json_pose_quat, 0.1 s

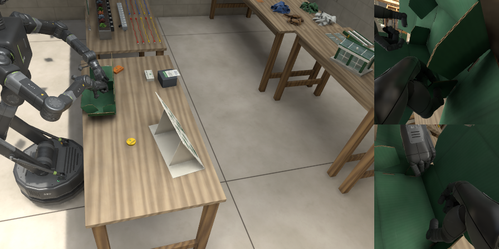R 447 -31 99, 11 7 -99, 66 74 13, 20, tips 17 22 106, 17 71 107, 6 44 74, -10 40 66, -21 39 59. L 477 131 45, 56 0 -83, -1 100 0, 0, tips 18 -37 106, 19 -51 107, 7 -45 62, -10 -43 56, -22 -41 51. Base. Camera 597 -1570 1324, 20 69 -70, 98 -19 9
{"right": {"position": [0.447, -0.031, 0.099], "rotation": [0.040, 0.355, 0.933, 0.053], "gripper": 0.020, "thumb": [0.017, 0.022, 0.106], "index": [0.017, 0.071, 0.107], "middle": [0.006, 0.044, 0.074], "ring": [-0.010, 0.040, 0.066], "little": [-0.021, 0.039, 0.059]}, "left": {"position": [0.477, 0.131, 0.045], "rotation": [0.294, -0.003, 0.956, 0.001], "gripper": 0.000, "thumb": [0.018, -0.037, 0.106], "index": [0.019, -0.051, 0.107], "middle": [0.007, -0.045, 0.062], "ring": [-0.010, -0.043, 0.056], "little": [-0.022, -0.041, 0.051]}, "base": [0.000, 0.000, 0.000]}

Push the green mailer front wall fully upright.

{"right": {"position": [0.421, -0.013, 0.102], "rotation": [0.064, 0.420, 0.901, 0.088], "gripper": 0.021, "thumb": [0.017, 0.021, 0.106], "index": [0.018, 0.068, 0.107], "middle": [0.006, 0.044, 0.073], "ring": [-0.010, 0.040, 0.065]}, "left": {"position": [0.477, 0.131, 0.041], "rotation": [0.292, -0.003, 0.956, 0.002], "thumb": [0.020, -0.056, 0.094], "index": [0.023, -0.035, 0.095], "ring": [-0.010, -0.043, 0.055], "little": [-0.021, -0.041, 0.051]}}
